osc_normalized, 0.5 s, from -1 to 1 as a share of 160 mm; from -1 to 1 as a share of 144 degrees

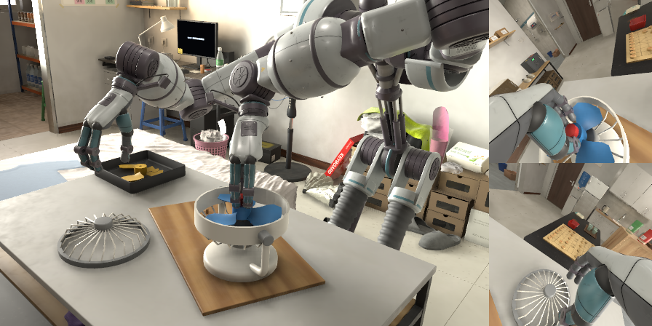R 804 -262 201, 1 0 -100, 99 11 1, 62, tips 21 17 153, 34 99 155, 9 99 154. L 667 56 178, 0 0 -100, -69 -72 0, 33, tips 21 -31 153, 33 -85 155, 9 -85 155. Camera 1283 684 586, -66 -66 -36, -72 70 3

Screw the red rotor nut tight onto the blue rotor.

[0.000, 0.000, 0.000, 0.000, 0.000, 0.000, -0.04, 0.000, 0.000, 0.000, 0.000, 0.000, 0.000, 0.000, 0.000, 0.000, 0.000, 0.000, 0.000, 0.000, 0.000, 0.000, 0.64, -0.001, -0.038, 0.000, 0.000, 0.030, 0.000, 0.005, 0.048, 0.000]
